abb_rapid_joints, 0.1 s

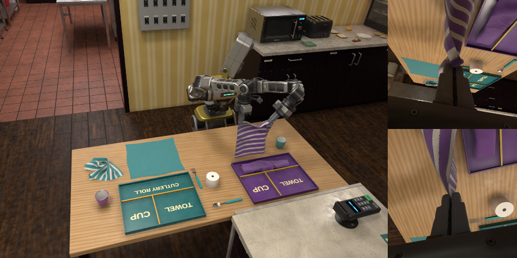R joints 132 11 -116 51 -49 104 -53, 510 -108 267, 0 0 -100, 100 -1 0, 2. L joints 112 33 -90 70 134 -83 -51, 510 77 233, -3 -63 -78, 100 -5 0, 2. Torso joints 289. Base. Camera 1708 -798 1178, -77 27 -58, 30 95 4
T_ROB_R: MoveAbsJ [131.5,10.5,-115.7,51.1,-48.7,103.9,-53.4], vmax, fine, tool0;
T_ROB_R: g_MoveTo 1.9;
T_ROB_L: MoveAbsJ [112.3,32.6,-89.9,69.7,134.5,-83.0,-50.6], vmax, fine, tool0;
T_ROB_L: g_MoveTo 2.4;
Set_torso [289.4];
Set_base [0.0,0.0,0.0];

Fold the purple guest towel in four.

T_ROB_R: MoveAbsJ [132.1,11.0,-115.5,52.0,-48.5,104.1,-52.8], vmax, fine, tool0;
T_ROB_R: g_MoveTo 2.9;
T_ROB_L: MoveAbsJ [113.7,29.8,-91.1,66.1,135.6,-87.4,-56.5], vmax, fine, tool0;
T_ROB_L: g_MoveTo 3.2;
Set_torso [290.3];
Set_base [0.0,-0.1,0.0];
